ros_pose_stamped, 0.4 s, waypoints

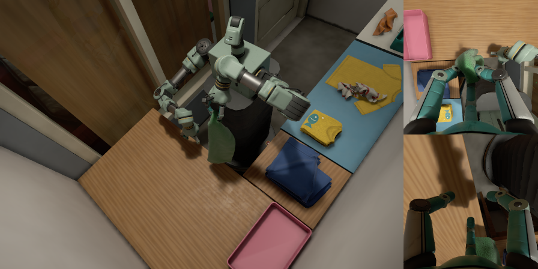R 421 -38 888, -1 -1 -100, -71 70 0, 67, tips 0 -42 147, 36 21 147, -36 21 147. L 382 164 1291, 42 0 -91, 40 -90 18, 4, tips 0 10 147, 6 -11 144, -7 -3 147. Base. Camera 736 606 2204, -24 -41 -88, -67 73 -16
right_pose: {position: {x: 0.4210, y: -0.0378, z: 0.8880}, orientation: {x: 0.384, y: -0.923, z: 0.002, w: 0.004}}
right_gripper: {position: 0.0673}
right_thumb: {thumb_x: 0.0000, thumb_y: -0.0416, thumb_z: 0.1465}
right_index: {index_x: 0.0362, index_y: 0.0211, index_z: 0.1470}
right_middle: {middle_x: -0.0359, middle_y: 0.0208, middle_z: 0.1471}
left_pose: {position: {x: 0.3818, y: 0.1644, z: 1.2906}, orientation: {x: 0.951, y: 0.221, z: 0.209, w: 0.048}}
left_gripper: {position: 0.0038}
left_thumb: {thumb_x: 0.0000, thumb_y: 0.0101, thumb_z: 0.1468}
left_index: {index_x: 0.0061, index_y: -0.0109, index_z: 0.1436}
left_middle: {middle_x: -0.0065, middle_y: -0.0030, middle_z: 0.1467}
base: {forward: 0.0000, left: 0.0000, turn_left: 0.000}

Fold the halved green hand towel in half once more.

right_pose: {position: {x: 0.4209, y: -0.0378, z: 0.8881}, orientation: {x: 0.384, y: -0.923, z: 0.002, w: 0.003}}
right_gripper: {position: 0.0674}
right_thumb: {thumb_x: 0.0000, thumb_y: -0.0418, thumb_z: 0.1468}
right_index: {index_x: 0.0361, index_y: 0.0212, index_z: 0.1471}
right_middle: {middle_x: -0.0358, middle_y: 0.0206, middle_z: 0.1471}
left_pose: {position: {x: 0.3819, y: 0.1643, z: 1.2907}, orientation: {x: 0.951, y: 0.221, z: 0.210, w: 0.048}}
left_gripper: {position: 0.0292}
left_thumb: {thumb_x: 0.0000, thumb_y: -0.0179, thumb_z: 0.1279}
left_index: {index_x: -0.0167, index_y: 0.0098, index_z: 0.1221}
left_middle: {middle_x: 0.0261, middle_y: 0.0150, middle_z: 0.1160}
base: {forward: -0.0002, left: 0.0000, turn_left: 0.000}
